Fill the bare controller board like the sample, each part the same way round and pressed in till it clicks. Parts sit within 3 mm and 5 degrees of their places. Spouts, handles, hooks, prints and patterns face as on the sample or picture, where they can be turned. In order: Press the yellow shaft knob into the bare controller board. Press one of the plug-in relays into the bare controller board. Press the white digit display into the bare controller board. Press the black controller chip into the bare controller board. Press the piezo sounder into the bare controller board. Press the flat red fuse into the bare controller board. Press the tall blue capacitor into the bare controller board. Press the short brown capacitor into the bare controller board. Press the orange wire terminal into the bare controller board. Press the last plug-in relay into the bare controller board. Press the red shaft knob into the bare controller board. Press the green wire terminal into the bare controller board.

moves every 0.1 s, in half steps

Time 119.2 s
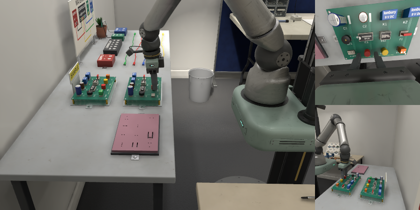C530 R497631504509600500503500600039e537510458

R498468496
R499472498
R499486498
R500498500
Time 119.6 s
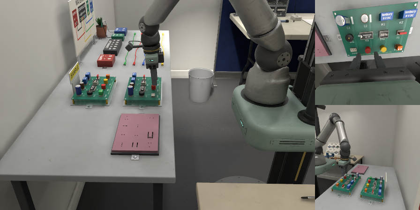C530 R497627503509600500503500600039e541507457

hold
hold
R493494494509500501540
R486486486522498502540
R478484479535498501540
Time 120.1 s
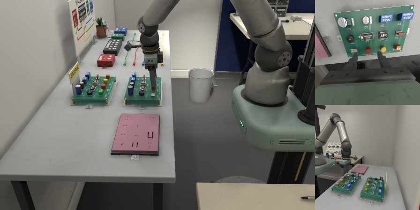C530 R495625502508599508502492600076e542507453

R473486477544498501534e507526393
R467488473548498501500e505544377
R468488470549498503500e504560370
R469490472549498503500
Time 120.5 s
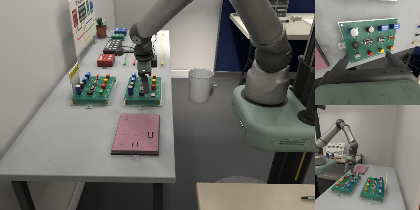C530 R489622496507591541501459591110e543516428

R469492472550498501500
R467496473550498501500
R467498473551496503500
R469500472551496503500
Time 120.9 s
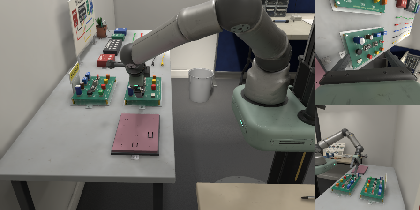C530 R482621490504569572501428569110e545538402

R469504472548498501500
R472510479542498502500
R478516490535498501500
R487520499524500501500
